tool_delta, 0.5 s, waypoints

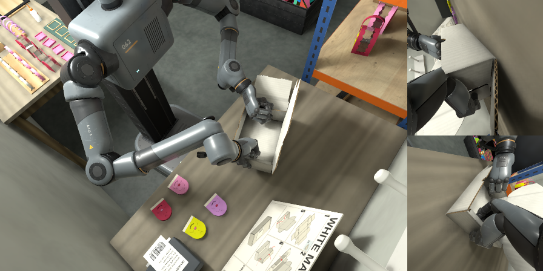R 36 832 336, 28 91 -29, 43 15 89, 9, tips 15 33 122, 25 58 122, 6 59 122, -14 43 56. L 136 826 513, 89 42 -19, 22 -3 97, 0, tips 17 -36 107, 24 -51 110, 6 -45 63, -14 -43 57. Base. Camera 869, -13 87 47, 99 15 0

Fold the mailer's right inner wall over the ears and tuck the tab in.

R499496504500500500503t502497502i500497502m500501502r500497510 L509503510499493501501t504481489i499520483m500500501r500500500 B500500500
